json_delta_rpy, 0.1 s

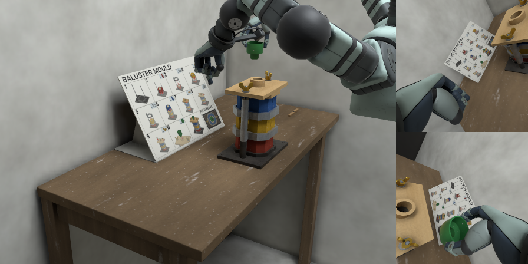R 510 -139 348, 3 2 -100, 87 49 4, 52, tips 13 7 105, 20 72 106, 5 72 106, -8 36 48. L 440 284 320, 1 0 -100, -94 35 -1, 0, tips 18 -37 68, 14 -41 104, 5 -37 63, -8 -34 55. Base. Camera -103 1221 598, 49 -79 -36, -85 -53 0

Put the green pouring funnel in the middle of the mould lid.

{"right": {"position": {"x": -13.4, "y": 20.4, "z": -0.9}, "rotation": {"roll": -0.1, "pitch": 0.0, "yaw": 0.2}, "grip": 0.46}}
